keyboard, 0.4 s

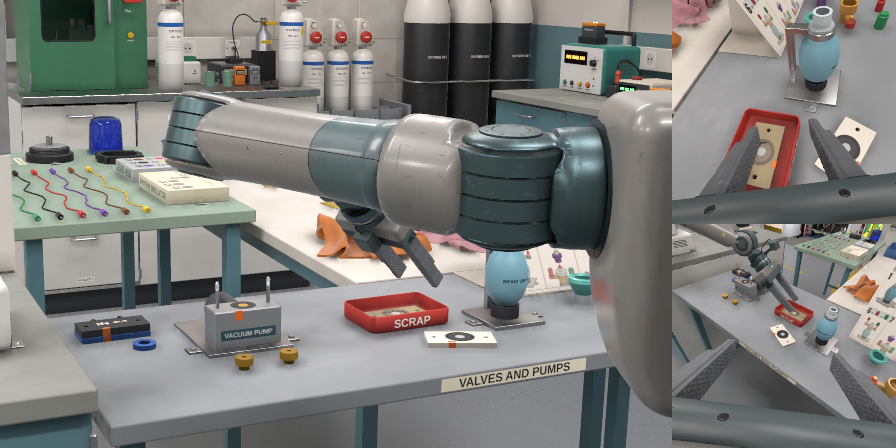R 474 292 1551, -74 51 44, 53 3 85, 128. L 140 473 1781, 49 70 52, 72 1 -69, 67. Base. Camera 568, 0 22 98, 100 -2 0

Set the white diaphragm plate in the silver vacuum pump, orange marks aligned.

L> d18 r3 s27 q11 z40
